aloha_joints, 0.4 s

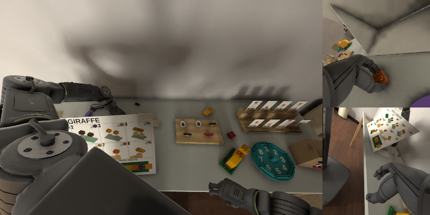R joints 90 60 -137 139 -133 24 -173, 264 -121 846, -1 0 -100, 7 100 0, 47, tips 13 9 104, 20 68 105, 5 69 105, -9 34 55, -18 32 50. L joints 56 79 -98 78 134 -62 -124, 333 446 778, 0 0 -100, 14 99 0, 29, tips 13 -16 105, 20 -58 106, 5 -58 106, -8 -34 55, -18 -33 50. Torso joints 740. Base. Head 31 50. Camera 118 40 1406, 55 33 -77, 52 -86 0
[0.985, 1.380, -1.717, 1.368, 2.342, -1.090, -2.168, 0.36, 0.013, -0.016, 0.105, 0.020, -0.058, 0.106, 0.005, -0.058, 0.106, -0.008, -0.034, 0.055, -0.018, -0.033, 0.050, 1.574, 1.043, -2.390, 2.419, -2.323, 0.419, -3.019, 0.58, 0.013, 0.009, 0.104, 0.020, 0.068, 0.105, 0.005, 0.069, 0.105, -0.009, 0.034, 0.055, -0.018, 0.032, 0.050, 0.740, 0.000, 0.000, 0.000, 0.541, 0.878]

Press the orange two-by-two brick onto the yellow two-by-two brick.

[0.985, 1.381, -1.717, 1.369, 2.342, -1.091, -2.167, 0.14, 0.015, -0.042, 0.097, 0.019, -0.046, 0.102, 0.005, -0.048, 0.101, -0.008, -0.034, 0.052, -0.017, -0.033, 0.048, 1.574, 1.043, -2.390, 2.419, -2.323, 0.419, -3.020, 0.58, 0.013, 0.009, 0.104, 0.020, 0.068, 0.105, 0.005, 0.069, 0.105, -0.009, 0.034, 0.055, -0.018, 0.032, 0.050, 0.740, 0.000, 0.000, 0.000, 0.541, 0.878]
